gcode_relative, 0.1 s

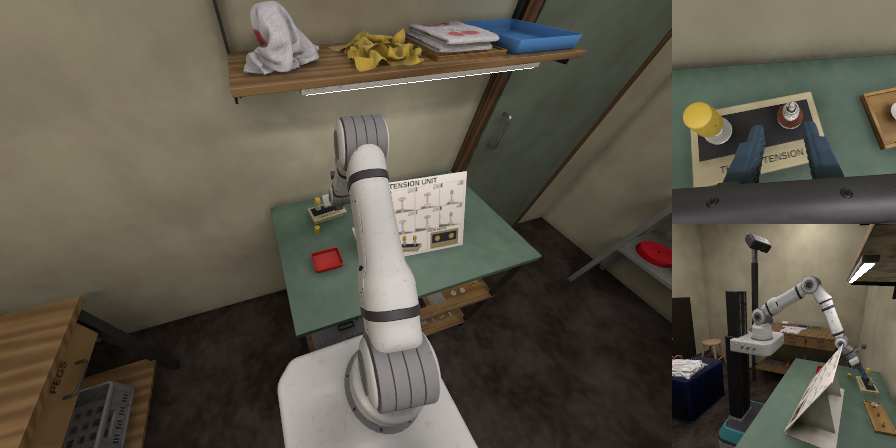R 747 -106 86, 65 -10 -75, -4 -99 9, 35. Base. Head -18 48. Camera -1 126 809, 64 -21 -74, -31 -95 0

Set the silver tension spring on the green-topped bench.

G91 G1 X1.2 Y-0.8 Z-0.7 A1.2 B-1.3 C-1.8 S35.1
